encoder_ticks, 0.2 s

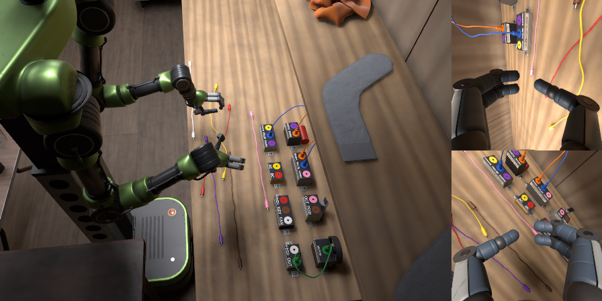R joints -10 -10 127 33 -102 40, 475 -75 213, 68 24 -69, 67 -59 46, 22, tips 0 -20 130, 12 19 130, -12 19 130. L joints 6 -24 127 1 -88 -10, 443 238 146, 81 -4 -58, -58 6 -81, 21, tips 0 19 130, 12 -19 131, -12 -18 131. Torso joints 752. Base. Camera 373 -755 1284, 5 57 -82, 100 -10 0
1932,1933,3494,2422,890,2508,22,0,-20,130,12,19,130,-12,19,130,2113,1771,3489,2060,1051,1940,21,0,19,130,12,-19,131,-12,-18,131,752,0,0,2048

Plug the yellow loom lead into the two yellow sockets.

1858,1973,3407,2362,830,2543,22,0,-20,130,12,19,130,-12,19,130,2260,1831,3432,2005,940,1794,21,0,19,130,12,-19,131,-12,-18,131,752,0,0,2048
